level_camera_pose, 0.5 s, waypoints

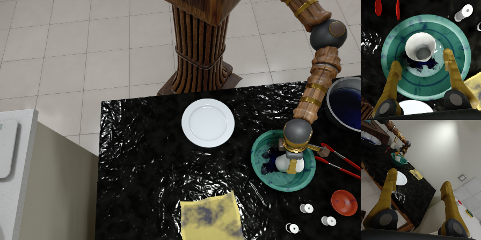R -232 539 728, 55 6 -83, -76 -37 -53, 100. L 353 833 188, 26 96 -12, -18 -8 -98, 96. Camera 958, -5 93 37, 100 5 0
R442635432555506417424463447100 L588708297526596488482492402096

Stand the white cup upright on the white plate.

L589713296527595488482493402096
